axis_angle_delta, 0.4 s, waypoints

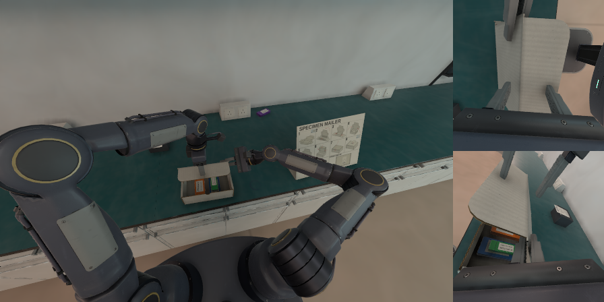R 471 -86 172, 27 87 -42, 84 1 55, 7. L 437 10 226, -1 0 -100, -100 5 1, 64. Base. Camera 50 -17 740, 65 -13 -75, -20 -98 0

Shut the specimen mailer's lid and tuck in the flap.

right position: 0.0 0.0 0.1; rotation: 0.43 0.65 -0.63 0.3; gripper: 0.6
left position: 1.5 0.1 -3.5; rotation: -0.09 -1.00 0.01 0.6; gripper: 5.4
base: 0.0 0.0 0.0
